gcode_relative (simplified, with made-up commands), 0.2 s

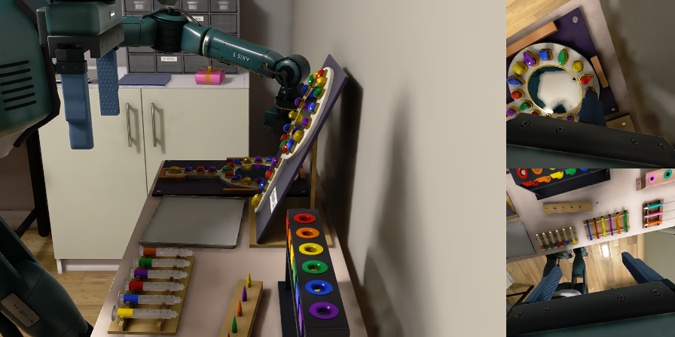R 301 -294 1122, 0 0 -100, 0 -100 0, 110. L 551 321 844, 0 0 -100, 80 -60 0, 0. Base. Camera 458 -885 1290, 1 94 -35, 100 -1 1

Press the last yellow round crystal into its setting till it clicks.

T2 G91 G1 X-0.5 Y-0.1 Z-2.5
